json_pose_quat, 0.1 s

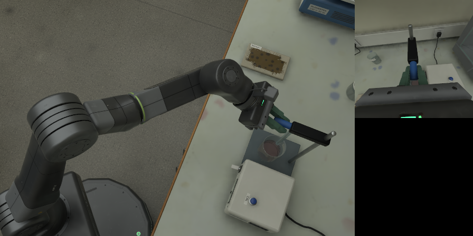R -19 -721 1177, -59 -57 -57, -69 72 0, 17. Camera -158 -366 2005, 30 -13 -95, -39 -92 0
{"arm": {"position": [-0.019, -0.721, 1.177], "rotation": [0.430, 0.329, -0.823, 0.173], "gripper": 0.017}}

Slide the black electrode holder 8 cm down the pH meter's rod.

{"arm": {"position": [-0.020, -0.721, 1.153], "gripper": 0.000}}
